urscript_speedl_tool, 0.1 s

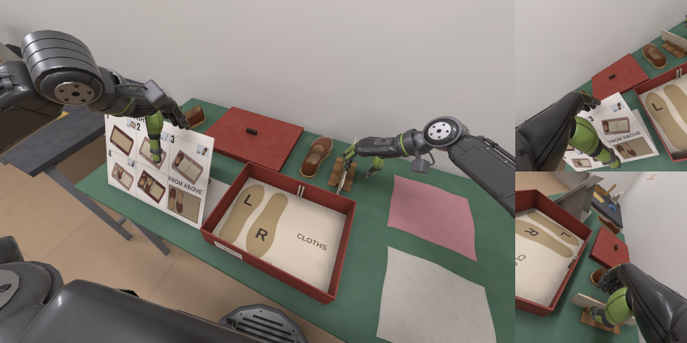R 297 471 406, -6 100 5, -82 -8 57, 36, tips 15 21 124, 21 72 125, 4 72 125, -12 73 122, -28 75 109. L -193 308 355, 0 100 0, -27 0 -96, 96, tips 15 12 123, 21 -106 124, 4 -106 125, -13 -107 122, -28 -104 102. Base. Head 15 49. Camera 618, 0 76 65, 100 0 0

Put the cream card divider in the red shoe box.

speedl(in_tool([0.000, 0.000, 0.000, 0.00, 0.00, 0.00]), a=5) # right
rq_move(159) # right
set_thumb([0.000, 0.000, 0.000]) # right
set_index([0.000, 0.000, 0.000]) # right
set_middle([0.000, 0.000, 0.000]) # right
set_ring([0.000, 0.000, 0.000]) # right
set_little([0.000, 0.000, 0.000]) # right
speedl(in_tool([0.000, 0.000, 0.000, 0.00, 0.00, 0.00]), a=5) # left
rq_move(0) # left
set_thumb([0.000, 0.000, 0.000]) # left
set_index([0.000, 0.000, 0.000]) # left
set_middle([0.000, 0.000, 0.000]) # left
set_ring([0.000, 0.000, 0.000]) # left
set_little([0.000, 0.000, 0.000]) # left
set_base([0.090, -0.276, 0.40])
set_head([0.00, 0.00])
